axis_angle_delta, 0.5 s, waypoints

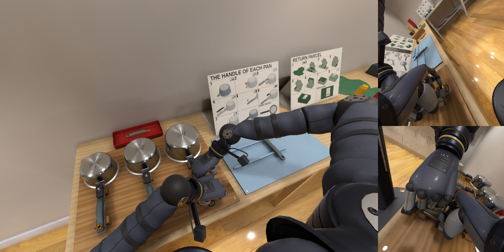R 336 -178 822, -23 7 -97, 2 100 7, 0, tips 19 37 102, 19 57 106, 7 43 71, -10 41 63, -21 39 57. L 274 -180 831, 6 -7 -100, 2 100 -7, 5, tips 17 -32 107, 19 -60 108, 7 -44 63, -10 -41 56, -22 -41 51. Base. Head -23 46. Camera 122 -31 1402, 64 -27 -72, -39 -92 0

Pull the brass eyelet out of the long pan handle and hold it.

right position: -0.2 -0.1 -1.0; rotation: -0.55 0.82 0.18 0.5; gripper: 0.0; thumb: -0.1 0.2 0.2; index: 0.0 -0.4 0.0; middle: 0.0 0.0 0.0; ring: 0.0 0.0 0.0; little: 0.0 0.0 0.0
left position: 0.1 0.0 -0.4; rotation: 0.27 0.96 0.00 0.1; gripper: 0.0; thumb: 0.1 -1.1 -0.7; index: 0.1 1.3 -0.8; middle: 0.0 0.0 0.0; ring: 0.0 -0.1 0.0; little: 0.0 -0.1 -0.1
head: -0.1 0.0
